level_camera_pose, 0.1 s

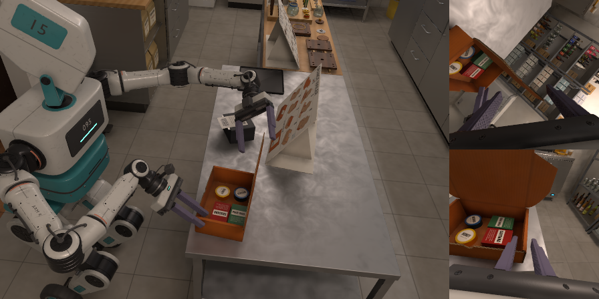R -26 949 723, 77 61 -18, -23 0 -97, 34. L 142 771 900, 5 31 -95, 74 -64 -17, 110. Base. Camera 1023, 3 67 74, 100 -5 0
R494737431577561482477500403034 L536693475505531405574436483110 B500500500

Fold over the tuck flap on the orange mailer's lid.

R494738431577562482477500403000 L536693475504531405574436482070
